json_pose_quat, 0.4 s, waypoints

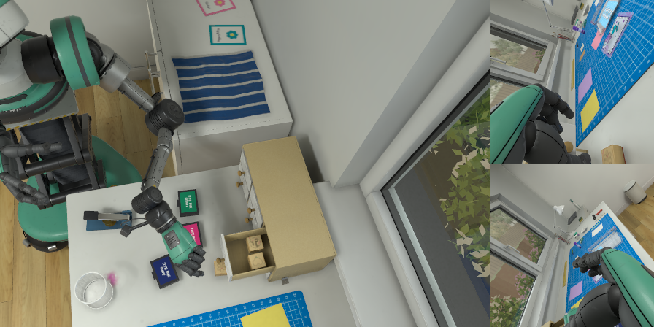R 454 94 422, 44 90 -7, 89 -45 -8, 96, tips 15 -12 123, 21 106 124, 4 106 125, -13 107 122, -28 104 102. L 669 352 122, 30 51 -80, -95 7 -31, 34, tips 15 -13 124, 15 -81 126, 6 -43 74, -10 -41 65, -22 -40 59. Camera 951 280 1224, -42 24 -88, 36 93 9
{"right": {"position": [0.454, 0.094, 0.422], "rotation": [0.384, -0.635, -0.361, -0.566], "gripper": 0.096, "thumb": [0.015, -0.012, 0.123], "index": [0.021, 0.106, 0.124], "middle": [0.004, 0.106, 0.125], "ring": [-0.013, 0.107, 0.122], "little": [-0.028, 0.104, 0.102]}, "left": {"position": [0.669, 0.352, 0.122], "rotation": [0.305, -0.678, 0.665, 0.076], "gripper": 0.034, "thumb": [0.015, -0.013, 0.124], "index": [0.015, -0.081, 0.126], "middle": [0.006, -0.043, 0.074], "ring": [-0.010, -0.041, 0.065], "little": [-0.022, -0.040, 0.059]}}

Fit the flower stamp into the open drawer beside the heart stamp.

{"left": {"position": [0.665, 0.346, 0.083], "rotation": [0.315, -0.588, 0.720, 0.189], "thumb": [0.015, -0.012, 0.124], "little": [-0.021, -0.040, 0.059]}}
